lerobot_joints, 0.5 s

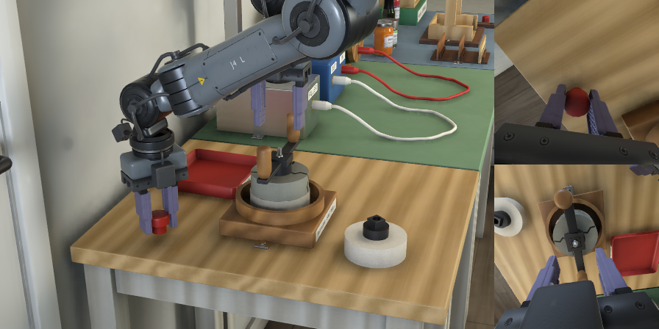R joints 61 18 -102 99 -73 -31 79, 320 -46 182, 0 0 -100, 100 0 0, 56. L joints 20 -11 -15 45 12 -66 145, 486 81 34, 0 0 -100, -65 -76 0, 33. Torso joints 672. Base. Camera -62 1144 647, 32 -86 -40, -94 -34 -3
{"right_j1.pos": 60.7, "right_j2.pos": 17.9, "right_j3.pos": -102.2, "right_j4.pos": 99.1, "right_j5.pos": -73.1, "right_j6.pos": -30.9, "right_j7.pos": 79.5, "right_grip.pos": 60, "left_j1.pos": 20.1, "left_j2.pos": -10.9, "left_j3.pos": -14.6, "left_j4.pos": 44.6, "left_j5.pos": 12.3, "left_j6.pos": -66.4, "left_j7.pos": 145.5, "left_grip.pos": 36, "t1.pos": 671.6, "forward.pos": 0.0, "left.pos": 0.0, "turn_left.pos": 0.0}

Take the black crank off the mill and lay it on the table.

{"right_j1.pos": 59.4, "right_j2.pos": 17.1, "right_j3.pos": -102.7, "right_j4.pos": 97.0, "right_j5.pos": -71.4, "right_j6.pos": -31.6, "right_j7.pos": 78.0, "right_grip.pos": 60, "left_j1.pos": 20.1, "left_j2.pos": -10.9, "left_j3.pos": -14.6, "left_j4.pos": 44.4, "left_j5.pos": 12.4, "left_j6.pos": -66.1, "left_j7.pos": 145.5, "left_grip.pos": 0, "t1.pos": 671.5, "forward.pos": 0.0, "left.pos": 0.0, "turn_left.pos": 0.0}
